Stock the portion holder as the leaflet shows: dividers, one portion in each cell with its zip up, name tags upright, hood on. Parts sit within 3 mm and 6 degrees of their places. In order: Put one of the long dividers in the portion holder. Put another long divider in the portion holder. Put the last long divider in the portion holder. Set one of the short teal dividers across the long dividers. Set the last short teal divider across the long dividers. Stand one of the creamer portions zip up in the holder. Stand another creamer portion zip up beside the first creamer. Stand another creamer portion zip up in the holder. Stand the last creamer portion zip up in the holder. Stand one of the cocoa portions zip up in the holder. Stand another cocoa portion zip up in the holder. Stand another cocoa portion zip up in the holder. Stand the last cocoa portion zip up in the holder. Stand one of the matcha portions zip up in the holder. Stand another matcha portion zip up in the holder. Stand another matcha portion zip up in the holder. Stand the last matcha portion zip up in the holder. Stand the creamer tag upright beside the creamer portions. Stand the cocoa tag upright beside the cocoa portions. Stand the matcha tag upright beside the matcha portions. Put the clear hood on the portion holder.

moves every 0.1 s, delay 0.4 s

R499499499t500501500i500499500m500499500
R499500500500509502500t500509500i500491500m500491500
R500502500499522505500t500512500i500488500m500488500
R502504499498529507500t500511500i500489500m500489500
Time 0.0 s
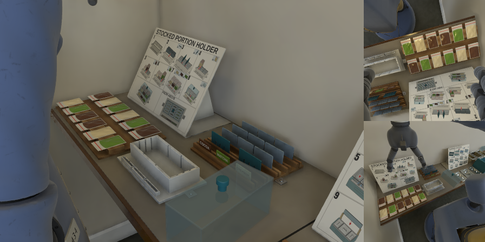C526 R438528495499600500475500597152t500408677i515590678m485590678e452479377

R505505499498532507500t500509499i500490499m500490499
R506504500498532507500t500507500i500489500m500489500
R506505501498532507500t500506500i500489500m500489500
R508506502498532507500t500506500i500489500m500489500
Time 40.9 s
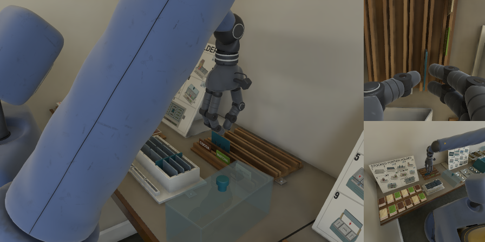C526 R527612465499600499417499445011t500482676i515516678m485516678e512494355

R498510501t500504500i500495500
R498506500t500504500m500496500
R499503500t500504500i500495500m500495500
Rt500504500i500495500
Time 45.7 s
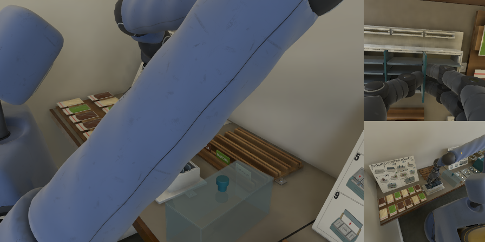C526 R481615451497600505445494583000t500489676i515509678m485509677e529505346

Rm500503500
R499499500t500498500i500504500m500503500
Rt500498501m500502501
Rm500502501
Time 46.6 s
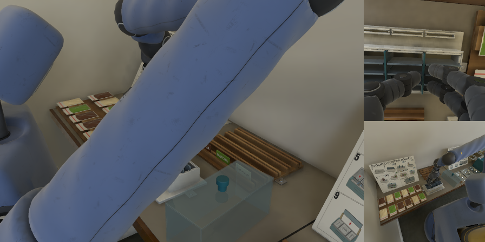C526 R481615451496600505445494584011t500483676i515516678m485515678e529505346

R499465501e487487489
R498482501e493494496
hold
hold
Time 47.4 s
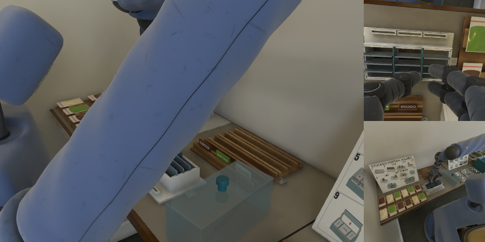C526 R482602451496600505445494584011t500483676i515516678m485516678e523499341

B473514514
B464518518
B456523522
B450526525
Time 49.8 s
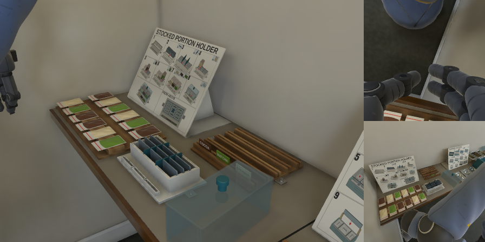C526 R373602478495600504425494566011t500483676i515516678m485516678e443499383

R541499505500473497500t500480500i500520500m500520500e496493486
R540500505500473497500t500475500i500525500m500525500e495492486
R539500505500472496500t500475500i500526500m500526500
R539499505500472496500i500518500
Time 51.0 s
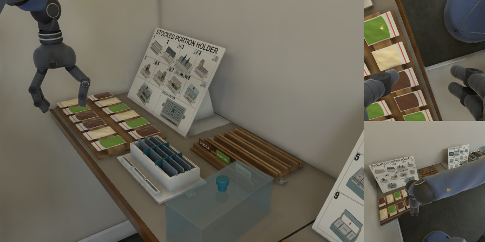C526 R417602484502600502405503470081t500447677i515551678m485551678e438493372

R516538503500497498500e515513511
R510538502e518515511
R505524500e513511506
Re506504501
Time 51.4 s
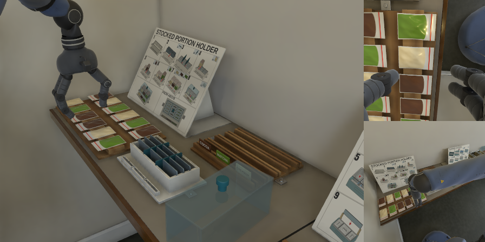C526 R430609485505600504416506445082t500447677i515551678m485552678e440495373

hold
R498499501
hold
hold
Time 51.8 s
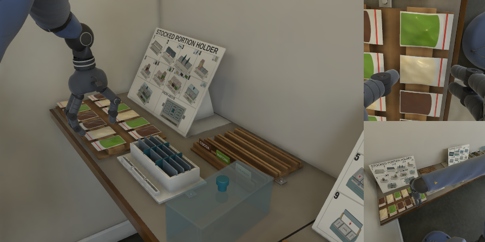C526 R434620486506600504417507445082t500447677i515551678m485552678e445499376

R498505499500501500500
R498511498500501501500
R499513499
R499511500
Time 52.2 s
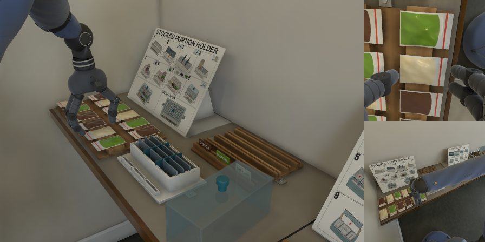C526 R434620486506600504417507445082t500447677i515551678m485552678e445499376

R498507500
R498503500t500501500i500499500m500499500
R500501501t500505500i500497500m500497500
R501500502t500507500i500496500m500496500
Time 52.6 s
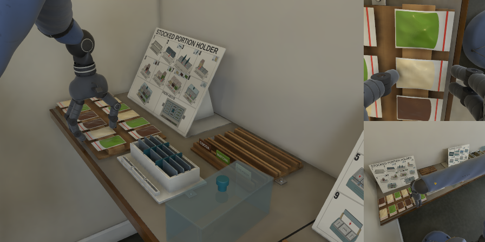C526 R433625485505600504416507445082t500447677i515551678m485552678e448501377

R501500502500500499500e498499502
R501500501t500506500i500496500m500496500
R500499501t500506500i500496500m500496500
R501499501t500506500i500496500m500496500
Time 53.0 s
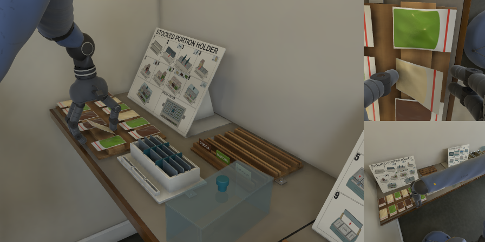C526 R434627486505600504416507445079t500448677i515549678m485550678e449502378

R501499502501500499500t500506500i500496500m500496500
R501499502502500498500t500506500i500496500m500496500
R500498501502500497500t500506499i500496500m500496500
R499497500503500495500t500506499i500496500m500496500
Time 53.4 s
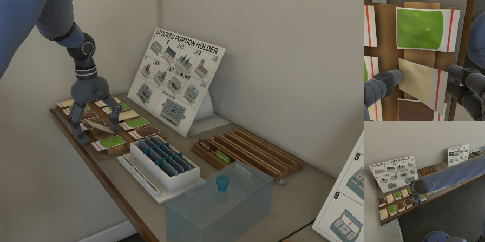C526 R435626486506600504417508445070t500453677i515545678m485545678e448501378

R496495499507500488500t500506499i500496499m500496499
R492493496511500482500t500505499i500495499m500495499e477481492
R490492495512500480500t500505499i500495499m500495499e472479494
R491494495512500482500t500503501i500494501m500494501e473482499
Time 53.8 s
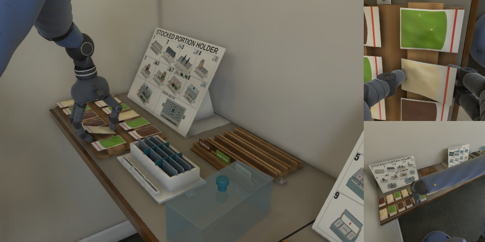C526 R435626487511599508417514446060t500459676i515541678m485541678e447500377

R492497496510500485500t500503501i500497501m500497501e476486503
R493498496508500487500t500506501i500493501m500493501
R494499497505500492500t500504500i500495500m500495500
R495500498t500504500i500492500m500491500
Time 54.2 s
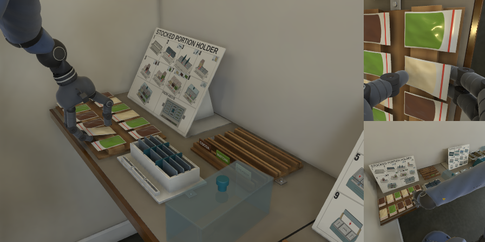C526 R433623485536590524425544451048t500465675i515535677m485535677e436492375

R497501499t500504500i500495500m500495500
R497501499t500508500i500495500m500495500
R496501499t500504500i500495500m500495500
R496501499t500504500i500495500m500495500
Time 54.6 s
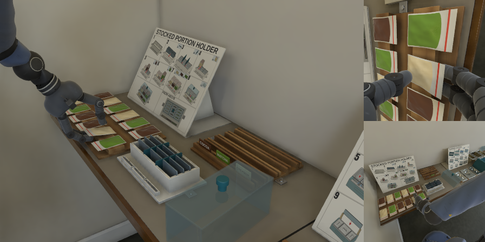C526 R431623484547583531431556455037t500469676i515529678m485529678e429489377

R497501499t500504500i500495500m500495500
R497501498i500495500m500495500
R496501498t500504500i500495500m500495500
R496500499t500504500i500495500m500495500
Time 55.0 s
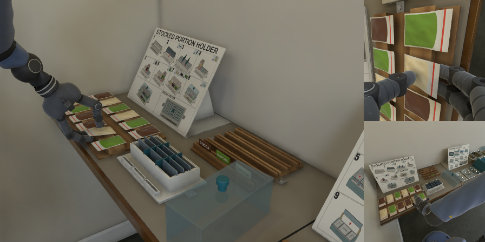C526 R430624483547583531431556455025t500475676i515523678m485523678e429489377

Rt500504500i500495500m500495500
R498499500t500504500i500495500m500495500
R499498500t500501500i500495500m500494500
R499497500499500500500i500499500m500499500
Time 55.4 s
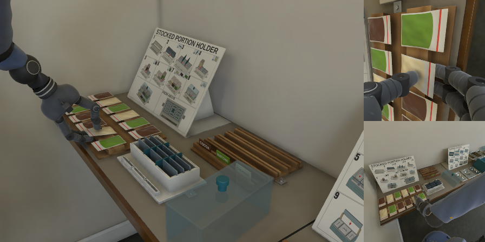C526 R429625483547583531431556455015t500480676i515517678m485517678e429489377

R500495501t500504498i500498498m500498498
R500493502499500501500t500507497i500497498m500497498
R502489502499500502500t500508497i500495498m500495498
R504487503499500502500
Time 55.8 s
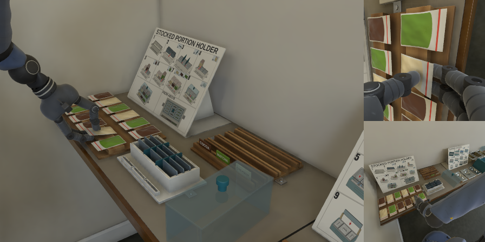C526 R429624482547583531431556454009t500481677i515513679m485513679e429489377

R507485505499500502500e503500491
R508483507498500503500i500496499m500496499e503500490
R505475505495500507500t500504499e507501485
R502471502494500510500t500504499e509502483
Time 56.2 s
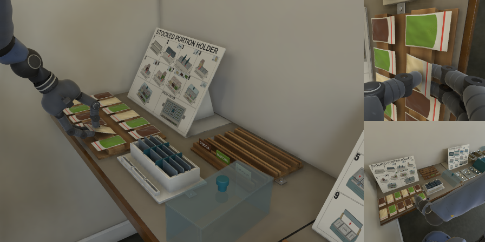C526 R430620483545584530429554454003t500486675i515511677m485511677e430489374

R500480501496500507500m500497499
Rt500505498i500497499
hold
Rm500496499
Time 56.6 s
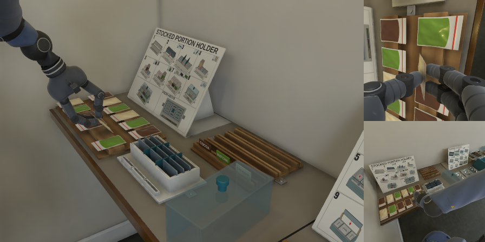C526 R433611485536590524425544451001t500486675i515510677m485510677e432488368

R502497499499500501500
R515489493496500506500
R529481488493500511500
R537477485491500513500e518509480
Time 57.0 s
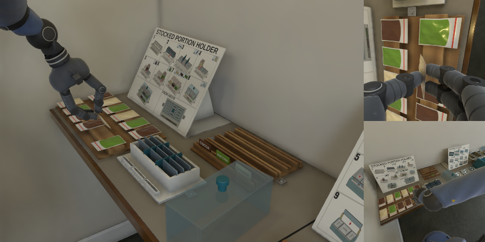C526 R433609485534591523424541450001t500487675i515510677m485510677e432488367

R537477485491500514500e512506487
R537478485491500514500
R538482484491500513500
R540488483492500511500
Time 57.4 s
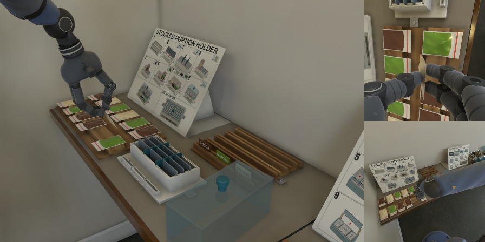C526 R444603480521597515419526447001t500487675i515510677m485509677e438491360

R542493482493499509500e510509508
R543497481493500509500e514512512
R543500482493500509500
R539504483494500507500
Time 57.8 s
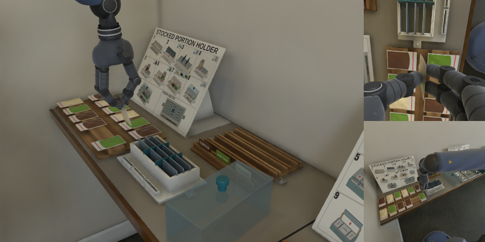C526 R460596473502600502417503445001t500487675i515510677m485509677e442493358

R532506486495500506500
R519504491
R506501498498500500500
hold
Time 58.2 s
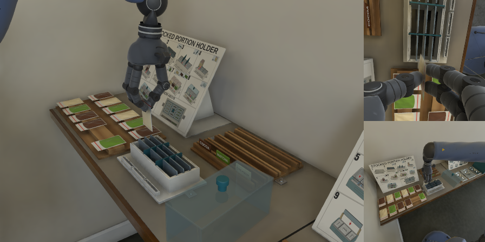C526 R479596465488599494418486445001t500487675i515510677m485509677e446497364

hold
hold
hold
R500505500500499499500
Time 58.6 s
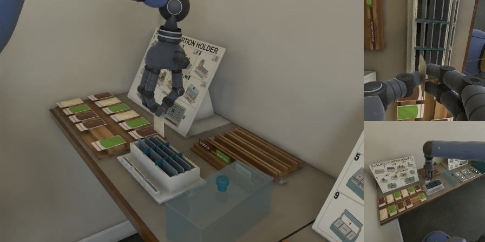C526 R484597463484598491418482446001t500487675i515510677m485509677e446498367

R501510500
R502512499500499499500
R501512499
R500515499
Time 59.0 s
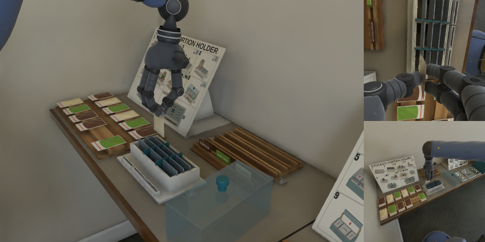C526 R484598463485598490418482445001t500487675i515510677m485509677e446498367

R499518500
R499520501
R498519501
R498511500
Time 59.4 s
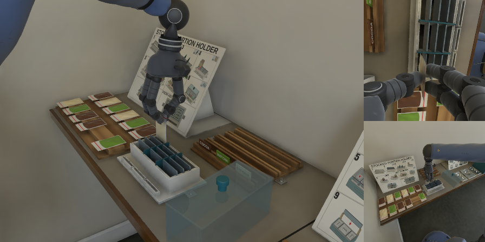C526 R485605462486599490419483444001t500487675i515510677m485509677e450501366

hold
hold
hold
hold
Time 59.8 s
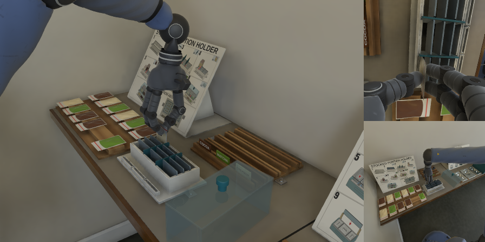C526 R485613462486599490419483444001t500487675i515510677m485509677e455505366

hold
Rt500503499i500498499m500498499
Rt500501500i500499500m500499500
Rt500498500i500502500m500502500
Rt500497500i500503500m500503500
hold
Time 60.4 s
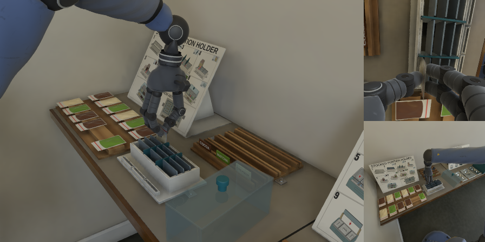C526 R485613462486599490419483444001t500487675i515510677m485509677e455505365

Ri500503500m500503500
R499497501i500503500m500504500
R499495501t500499501i500503501
R499487500501500498500m500503501
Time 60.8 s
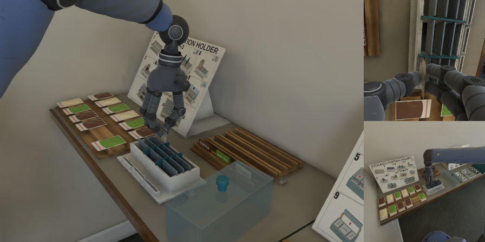C526 R485613462486599490419483444005t500484675i515512677m485511677e455505365

R499476501504501494500t500499501i500502501
R490475508506502492500t500491500i500510500m500510500e493491483
R475486521506501494500t500482500i500518500m500518500e498497491
R465498531506500497500t500476500i500525500m500525500e504504501
